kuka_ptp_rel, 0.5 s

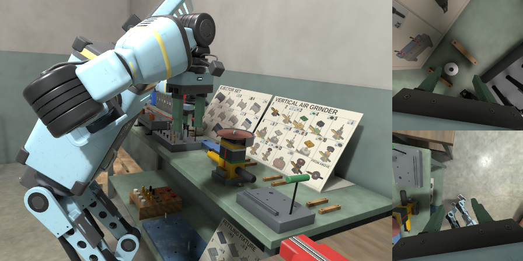R joints 154 78 -89 121 -64 116 87, 347 -383 257, 0 -1 -100, -61 -79 1, 62. L joints 135 105 -105 125 -93 93 -9, 314 499 49, 0 0 -100, -50 -87 0, 74. Torso joints 384. Base. Camera 379 -1048 407, -2 97 -24, 100 3 7

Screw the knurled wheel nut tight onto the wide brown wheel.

L: PTP_REL {A1 -3.38, A2 -0.38, A3 -3.32, A4 -3.29, A5 -3.23, A6 -6.59, A7 -2.57}
L: GRIP(58.8)
